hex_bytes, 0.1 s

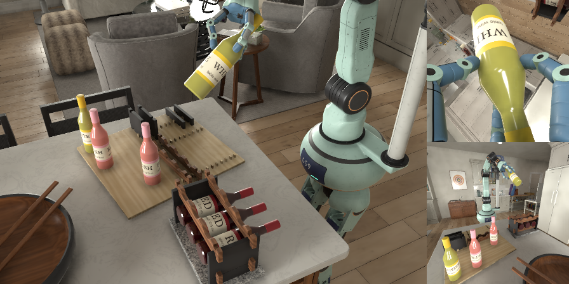R 29 389 884, -33 61 -72, 94 29 -19, 55, tips 0 -34 145, 33 20 146, -29 18 146. Base. Camera 954, -1 60 80, 100 2 0

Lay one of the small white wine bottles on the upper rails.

78587B86481482F725B80800800800800800800800800800800800800
